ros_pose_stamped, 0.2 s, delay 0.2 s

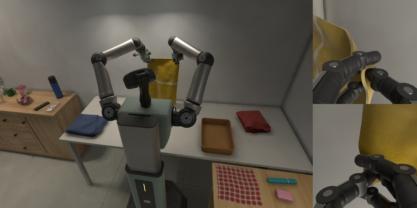R 683 -121 516, 67 0 -74, -3 100 -3, 0, tips 0 6 140, 23 -3 142, 0 16 152, -23 -11 141. L 681 132 514, 67 -10 -74, 74 4 67, 0, tips 0 6 145, 23 11 141, 0 -10 149, -23 4 145. Base. Camera -757 -271 1108, 79 20 -58, 20 -98 -7
right_pose: {position: {x: 0.6834, y: -0.1212, z: 0.5156}, orientation: {x: -0.019, y: 0.934, z: -0.007, w: 0.358}}
right_gripper: {position: 0.0000}
right_thumb: {thumb_x: 0.0000, thumb_y: 0.0058, thumb_z: 0.1400}
right_index: {index_x: 0.0230, index_y: -0.0032, index_z: 0.1415}
right_middle: {middle_x: 0.0000, middle_y: 0.0155, middle_z: 0.1516}
right_ring: {ring_x: -0.0230, ring_y: -0.0110, ring_z: 0.1406}
left_pose: {position: {x: 0.6809, y: 0.1324, z: 0.5139}, orientation: {x: 0.657, y: 0.660, z: 0.214, w: 0.294}}
left_gripper: {position: 0.0000}
left_thumb: {thumb_x: 0.0000, thumb_y: 0.0061, thumb_z: 0.1446}
left_index: {index_x: 0.0230, index_y: 0.0107, index_z: 0.1412}
left_middle: {middle_x: 0.0000, middle_y: -0.0100, middle_z: 0.1489}
left_ring: {ring_x: -0.0230, ring_y: 0.0043, ring_z: 0.1445}
base: {forward: 0.0000, left: 0.0000, turn_left: 0.000}

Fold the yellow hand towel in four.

right_pose: {position: {x: 0.6909, y: -0.1227, z: 0.4953}, orientation: {x: -0.019, y: 0.937, z: -0.008, w: 0.350}}
right_thumb: {thumb_x: 0.0000, thumb_y: 0.0165, thumb_z: 0.1326}
right_index: {index_x: 0.0230, index_y: -0.0034, index_z: 0.1416}
right_middle: {middle_x: 0.0000, middle_y: -0.0120, middle_z: 0.1395}
right_ring: {ring_x: -0.0230, ring_y: -0.0108, ring_z: 0.1409}
left_pose: {position: {x: 0.6890, y: 0.1321, z: 0.4871}, orientation: {x: 0.657, y: 0.663, z: 0.218, w: 0.285}}
left_thumb: {thumb_x: 0.0000, thumb_y: -0.0154, thumb_z: 0.1314}
left_index: {index_x: 0.0230, index_y: 0.0111, index_z: 0.1403}
left_middle: {middle_x: 0.0000, middle_y: 0.0110, middle_z: 0.1402}
left_ring: {ring_x: -0.0230, ring_y: 0.0117, ring_z: 0.1406}
base: {forward: 0.0001, left: 0.0002, turn_left: 0.000}
